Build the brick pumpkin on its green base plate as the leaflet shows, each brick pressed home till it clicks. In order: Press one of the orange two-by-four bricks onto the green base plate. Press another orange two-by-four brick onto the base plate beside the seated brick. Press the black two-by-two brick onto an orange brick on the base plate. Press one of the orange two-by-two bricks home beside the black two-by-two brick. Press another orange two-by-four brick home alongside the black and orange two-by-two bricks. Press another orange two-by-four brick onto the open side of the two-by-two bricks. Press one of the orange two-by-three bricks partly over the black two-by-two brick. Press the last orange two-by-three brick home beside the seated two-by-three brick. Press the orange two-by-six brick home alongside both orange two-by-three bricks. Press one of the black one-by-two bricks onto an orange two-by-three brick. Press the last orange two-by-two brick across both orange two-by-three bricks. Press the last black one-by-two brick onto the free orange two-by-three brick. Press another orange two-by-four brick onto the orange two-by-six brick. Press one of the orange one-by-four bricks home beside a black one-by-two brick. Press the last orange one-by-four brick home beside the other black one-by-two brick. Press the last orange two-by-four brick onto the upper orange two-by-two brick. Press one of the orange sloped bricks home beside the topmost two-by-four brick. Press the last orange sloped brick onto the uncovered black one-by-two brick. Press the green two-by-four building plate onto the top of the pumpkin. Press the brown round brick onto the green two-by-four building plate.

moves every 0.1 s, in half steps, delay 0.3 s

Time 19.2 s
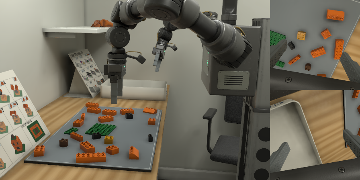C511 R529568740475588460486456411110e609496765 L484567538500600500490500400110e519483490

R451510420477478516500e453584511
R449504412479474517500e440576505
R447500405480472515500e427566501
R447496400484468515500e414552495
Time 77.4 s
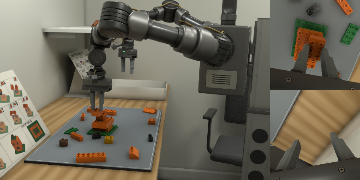C511 R488569708500600500434500575062e545484728 L461589580500600500403500523024e482498527

L501526503
L501514503502500501500
L503508504
hold
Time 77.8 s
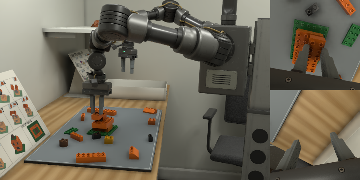C511 R488569708500600500434500575062e545484728 L461594580500600499403500524024e481502528

L502500501
L500500500
L497500501
L498502499
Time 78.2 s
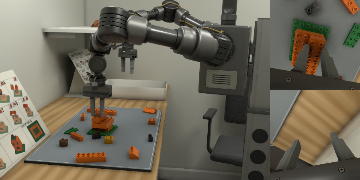C511 R488569708500600500434500575062e545484728 L461595581500600500403500524024e481502528

L500506500
L503520499
L501534498
L501536498
hold
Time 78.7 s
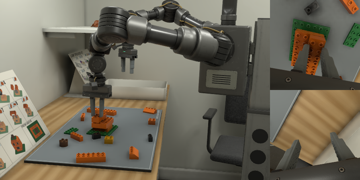C511 R488569708500600500434500575062e545484728 L461596581499600500403499524024e481503528

L501518498
L501504498
L501502498e502492501
L501500498
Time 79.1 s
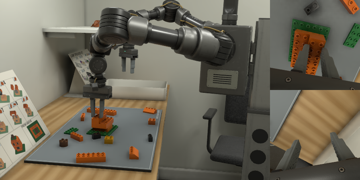C511 R489569708499600500434499575062e545484728 L461596581499600500403499524024e481503528

hold
hold
hold
L500500500500500500510
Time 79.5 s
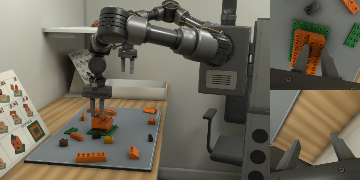C511 R488569708500600500434500575062e545484728 L461596581499600500403499524024e481502528

hold
hold
hold
L500496500
L502486501
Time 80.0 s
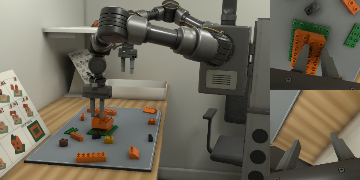C511 R488569708500600500434500575062e545484728 L461596581499600500403499524034e481502528

L503484484500496500540
L502494453501492498540
L504508416501488498540
L503514389500484500531
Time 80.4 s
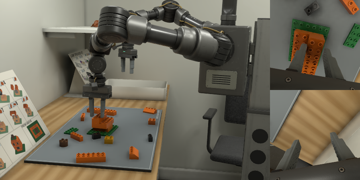C511 R488569708500600500434500575062e545484728 L461595581499600500403499524034e481502528

L507516373500482500500
L507516368500480500500e554514399
L507516368498480499500
L506516370498480499500
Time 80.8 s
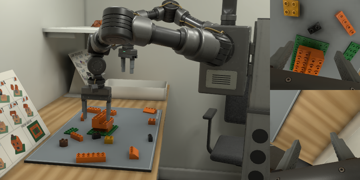C511 R488569708500600500434500575062e545484728 L462596563500600501401500515093e488505509

L507516368500480500500
L506518370499480502500
L506516379497482501500
L505512396498484499500
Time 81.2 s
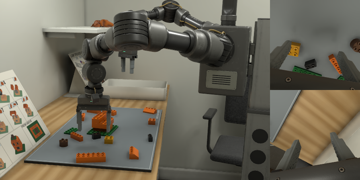C511 R488569708500600500434500575062e546484728 L463599540500600500400500503093e497507495

L503508422500488500500
L503506451500492500500
L501504474e511500492
hold
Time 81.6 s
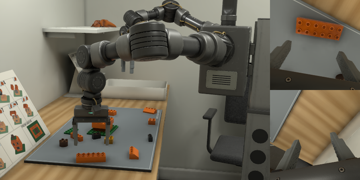C511 R488569708500600500434500575062e546484728 L464602513500600501401500489093e511514479

hold
hold
hold
L502512501
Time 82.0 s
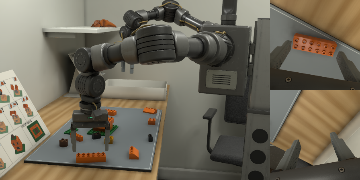C511 R488569708500600500434500575062e545484728 L464603508500600501401500486093e513514478

L501524503
L501526503
L499518502500500500460
L500508500499500502460
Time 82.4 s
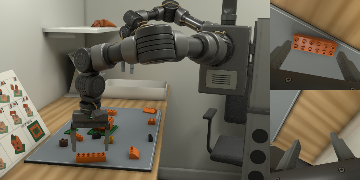C511 R488569708500600500434500575062e545484728 L464604508500600501401500486093e513515478

L502502501499500502460
L503502499500500500490
L501502498500500500490
L501494498500500500490
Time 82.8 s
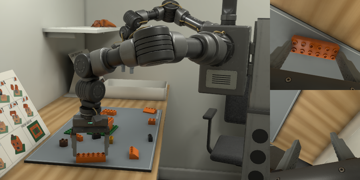C511 R488569708500600500434500575062e545484728 L464608509500600500401500487089e512516479

L500484504500502500500
L502474529500520500500
L505470560500544500500
L508464587500564500500e468468531
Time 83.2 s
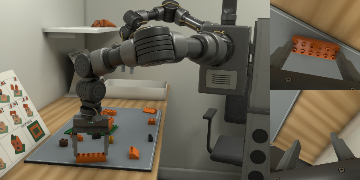C511 R488569708500600500434500575062e545484728 L465607509500600500401500487088e512516479

L509458604500574500500
L509454608498580499500
L509456608500580500500
L509456608501580498500
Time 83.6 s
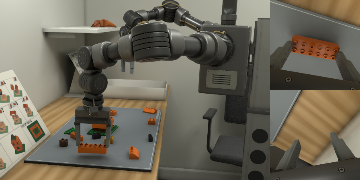C511 R488569708500600500434500575062e545484728 L465602519500600500401499513088e509512482

L511458609501580498500e453454571
L509470613500582500500e451456581
L510482615500586500500e451464590
L511492618501586498500
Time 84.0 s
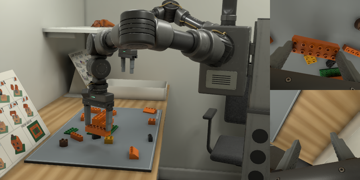C511 R488569708500600500434500575062e545484727 L467593541500600500423500564088e499504493

L510498615501586498500
L508500605502578501500
L509502590502566501500
L507502565502546501500
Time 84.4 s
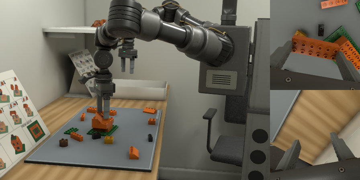C511 R488569708500600500434500575062e545484728 L469588564500600499472501596088e489497511

L505502537500528500500
L501502516500512500500
hold
hold
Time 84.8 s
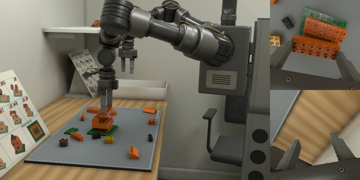C511 R488569708500600500434500575062e545484728 L471589583500600500521500598088e483495529

hold
L501514498e498504499
L501530498500502500500e495512502
L498534499
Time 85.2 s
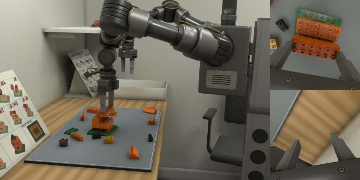C511 R488569708500600500434500575062e545484728 L471589584500600500524500597088e483495530

L496524500
L497514501
L499508502
hold
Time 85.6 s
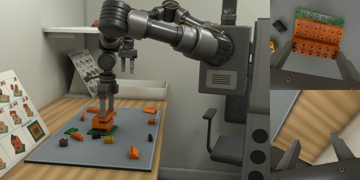C511 R488569708500600500434500575062e545484728 L471594584500600500525500597088e482497531

hold
L498500499
L499502497
hold
L501504498
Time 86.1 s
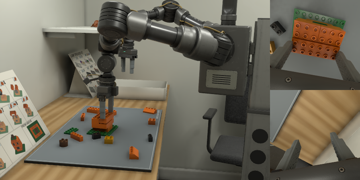C511 R488569708500600500434500575062e545484728 L471595585500600500525500597088e481499531

L500514500
L500522500
L501530498
L501538498501500498500
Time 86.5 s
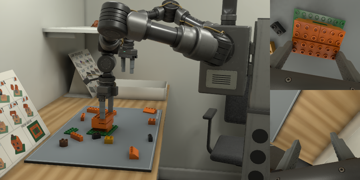C511 R488569708500600500434500575062e545484728 L471595584500600500525500597088e481499531

L501544498
L501546498
L501548498
L501546498
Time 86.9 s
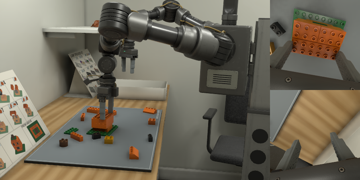C511 R489569708499600500434499575062e545484728 L471596584499600500525500597088e481500531

L491506500500500500500
R491504500
hold
L500506500500500500500
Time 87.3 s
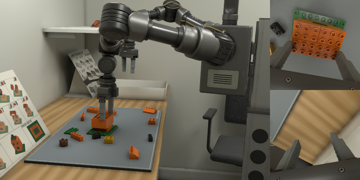C511 R489568708499600500434499575062e545484728 L471596584499600500525500597088e481500531

hold
L500506500500500500510
hold
hold
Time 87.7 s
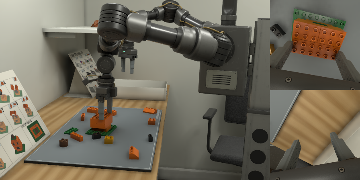C511 R489569708500600500434500575062e545484728 L470596585499600500525500597088e481500531

hold
L500502496
L500494496501500498500
R499500497 L506482501501500498460
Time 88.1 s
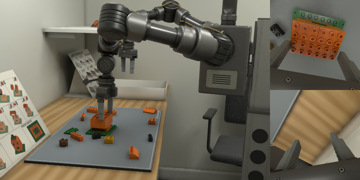C511 R488569708500600500434500575062e545484728 L470596585499600500525500597098e481500531

L525474514501502498460
R502500501 L549474527501504498460
L578482541500506500460
L597498552500508500460
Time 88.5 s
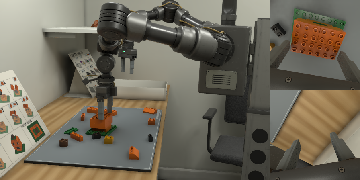C511 R488569708500600500434500575062e545484728 L470595584500600500525500597098e481499531

L602524552500508500469e486506573
L592544548500506500500e484518581
L580552542501506498500
L563546534
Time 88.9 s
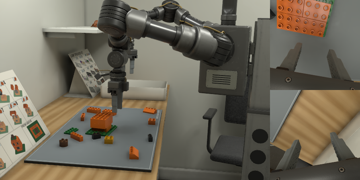C511 R488569708500600500434500575062e545484728 L484592592500600500528500596046e481496537

L543532522501502498500
L524518511500502500500
L509508504
hold
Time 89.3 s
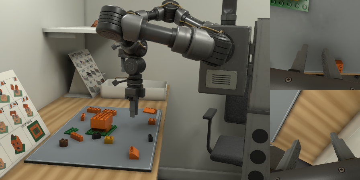C511 R488569708500600500434500575062e545484728 L500601600500600500532500595029e478501552

hold
L500500500
B500500507
B500500520
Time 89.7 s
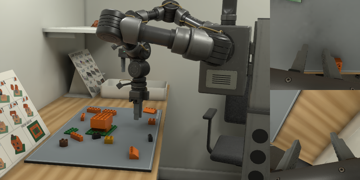C511 R488569708500600500434500575062e545484728 L503603602500600500533500594029e477504556

R499500497 B500500536
L500500496 B500500551
R496498494 B500500562
R498498495 L500500496 B500500568
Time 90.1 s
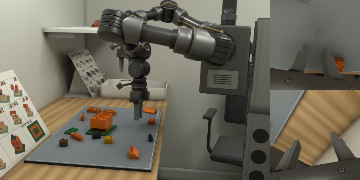C511 R485569704500600500431500573062e543484726 L504603598500600500529500596029e479504553

B500500570
B500500567
B500500561
B500500550
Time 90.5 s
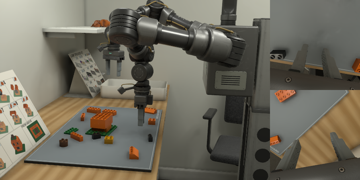C511 R469569678500600500419500559062e523484712 L507603578500600500511500599029e490504531

R501500503 B500500537
B500500521
R502500505 L500500504
R501500507
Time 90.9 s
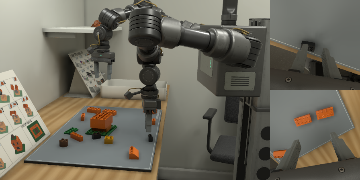C511 R459569653500600500410500544062e505484695 L514603561500600500494500600029e506504510

hold
hold
hold
L502512496
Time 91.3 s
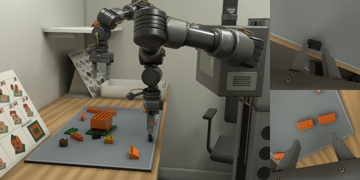C511 R458569651500600500409500542062e502484691 L515603560500600500492500600029e510504507

L503524495
L502524496
L501518498500500500471
hold
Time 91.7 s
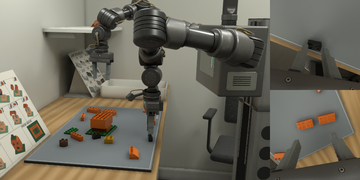C511 R458569651500600500409500542062e502484692 L515605559500600500492500600029e510504507

hold
L502502501
R499504502
R491526505 L502494501
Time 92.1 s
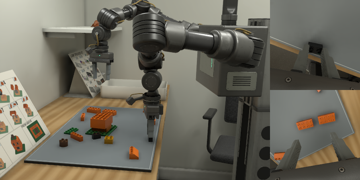C511 R458569651500600500409500542062e503484692 L515608559500600500492500600024e509508507

R485550508 L496484503500498500500
R478570510 L475472515500484500500
R475578510 L452464531500466500500
R474582512 L433458544500452500500
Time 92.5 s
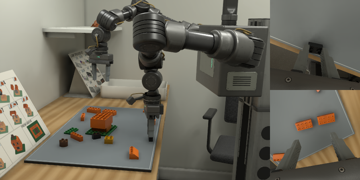C511 R457572651500600500409500542062e502485692 L516607559500600500492500600024e509507507

R474584514500498500500 L422452549500446500500
R474582512 L418448552500442500500
R475578510 L415448553500440500500e492468556
R481558509 L415456555500440500500
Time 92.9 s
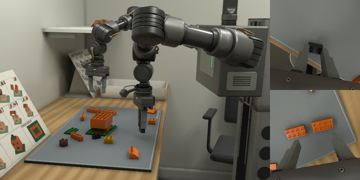C511 R452590654500600500409500542062e497498690 L503598567500600500463500593024e508501513

R489534506 L415466555500440500500
R496514503 L411480558499438502500
R500504500 L409492557499436502500
R500500500 L414502557501440503500
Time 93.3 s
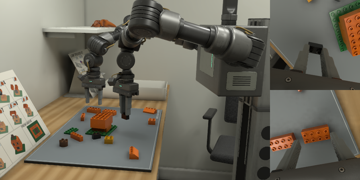C511 R448602655500600500409500541062e495506687 L488590576501600500432500573024e507497522

L424504548501446503500e492514583
L446504534499462502500e499502568
L466502520499476502500e501498545
L485500508
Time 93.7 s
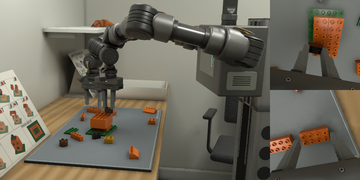C511 R448603656500600500409500541062e495507687 L471588588501600500408500538024e504499538

hold
hold
hold
hold
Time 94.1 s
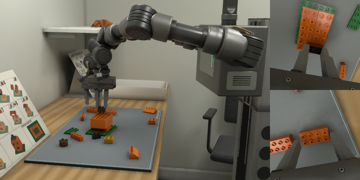C511 R448603656500600500409500541062e495507687 L465589592500600500403500524024e504500548

L495506502
L490510502501502498500
L493510501
L497508501500502500500
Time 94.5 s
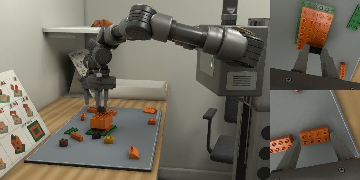C511 R448603656500600500409500541062e495507687 L464589592500600500403500524024e504500548

hold
L500502500
L501500498
hold
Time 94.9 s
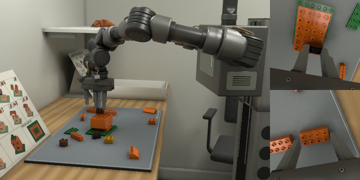C511 R448603656500600500409500541062e495507687 L463591592500600500403500525024e504501549

L503500499
L502502501
hold
L500506500
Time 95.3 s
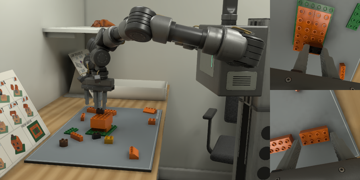C511 R448603656500600500409500541062e495507687 L463591592500600500403500525024e504502549

L500518500
L500532500
L500530500
hold
L500518500
